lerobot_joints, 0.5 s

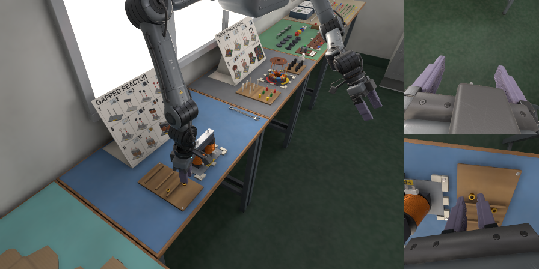R joints -16 91 -47 92 -26 0 -113, 182 -614 60, 0 0 -100, 41 -91 0, 22. L joints 34 15 -69 94 19 -75 51, 563 -1 209, 71 0 -71, 0 -100 0, 94. Torso joints 579. Base. Camera 647 -1016 799, -52 54 -66, 73 68 -1
{"right_j1.pos": -16.2, "right_j2.pos": 91.3, "right_j3.pos": -47.4, "right_j4.pos": 91.7, "right_j5.pos": -26.5, "right_j6.pos": -0.4, "right_j7.pos": -113.3, "right_grip.pos": 24, "left_j1.pos": 33.7, "left_j2.pos": 15.5, "left_j3.pos": -68.6, "left_j4.pos": 93.8, "left_j5.pos": 19.2, "left_j6.pos": -74.8, "left_j7.pos": 50.7, "left_grip.pos": 100, "t1.pos": 578.5, "forward.pos": 0.0, "left.pos": 0.0, "turn_left.pos": 0.0}

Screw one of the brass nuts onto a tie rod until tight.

{"right_j1.pos": -14.2, "right_j2.pos": 83.7, "right_j3.pos": -46.3, "right_j4.pos": 85.0, "right_j5.pos": -29.4, "right_j6.pos": -1.8, "right_j7.pos": -126.3, "right_grip.pos": 24, "left_j1.pos": 33.7, "left_j2.pos": 15.5, "left_j3.pos": -68.6, "left_j4.pos": 93.8, "left_j5.pos": 19.2, "left_j6.pos": -74.8, "left_j7.pos": 50.7, "left_grip.pos": 100, "t1.pos": 578.6, "forward.pos": 0.0, "left.pos": 0.0, "turn_left.pos": 0.0}
